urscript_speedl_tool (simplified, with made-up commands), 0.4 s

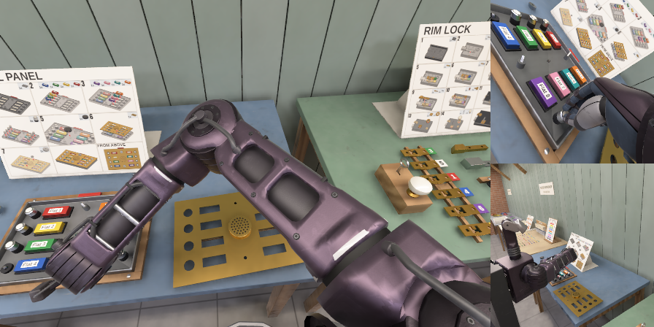R -286 516 190, 0 100 0, -44 0 90, 0, tips 12 32 104, 21 47 106, 5 44 104, -9 34 55, -18 33 50. Base. Camera 562, 0 76 65, 100 0 0

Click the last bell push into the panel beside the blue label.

speedl(in_tool([0.001, 0.002, -0.047, 0.00, 0.00, 0.00]), a=5)
rq_move(153)
set_thumb([-0.001, -0.036, 0.000])
set_index([-0.001, 0.035, 0.002])
set_middle([0.000, 0.036, 0.000])
set_ring([0.000, 0.000, 0.000])
set_little([-0.001, 0.000, 0.003])
set_base([0.000, 0.000, 0.000])
